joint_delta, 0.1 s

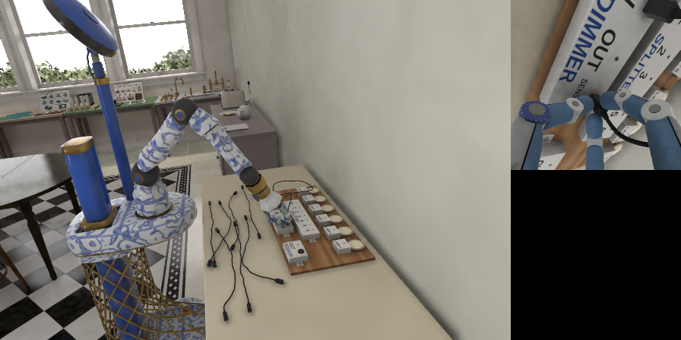R joints 27 37 4 110 61 12 -82, 588 -173 60, 51 2 -86, 86 -1 51, 12, tips 0 -11 144, 14 6 145, -14 6 144. Torso joints 567. Base. Camera 347 -1289 750, 11 92 -38, 98 -16 -9

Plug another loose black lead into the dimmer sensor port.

R478459467520475527534506t500496501i502503501m497502501 B500500500
